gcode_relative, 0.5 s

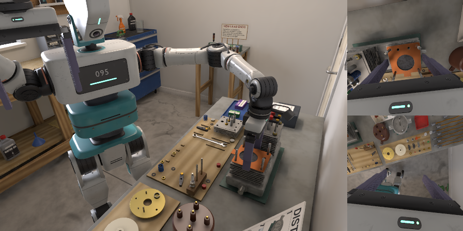R 420 -200 461, 0 0 -100, 0 -100 0, 128. L 578 345 121, 0 0 -100, 40 -92 0, 120. Base. Camera 953 -205 652, -73 46 -50, 55 83 -5

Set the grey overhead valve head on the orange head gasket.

T2 G91 G1 X-0.9 Y1.3 Z25.9 A0.0 B0.0 C0.0 S127.6
